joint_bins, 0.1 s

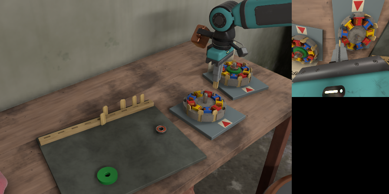R joints 56 -6 114 0 71 -1, 355 -428 120, 0 0 -100, 81 58 0, 3. Camera 855 439 710, -22 -79 -57, -96 27 0

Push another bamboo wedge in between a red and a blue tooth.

128 128 129 128 127 128 0
